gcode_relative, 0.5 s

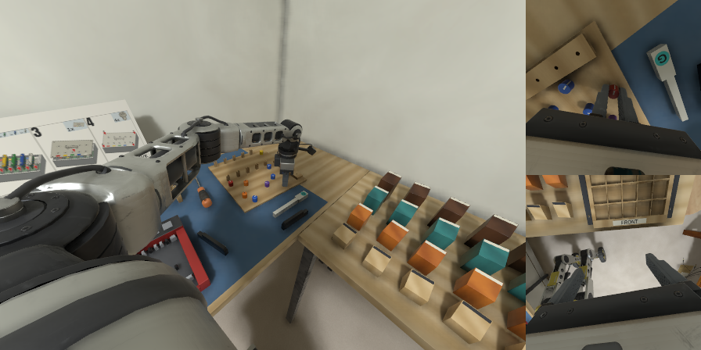R 294 -407 247, 0 0 -100, 0 -100 0, 110. L 569 331 26, 0 0 -100, -84 -55 0, 18. Base. Head 40 37. Camera 106 56 461, 61 51 -61, 64 -77 0

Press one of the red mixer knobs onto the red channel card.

T2 G91 G1 X0.0 Y-0.2 Z43.7 A0.0 B0.1 C7.4 S0.0
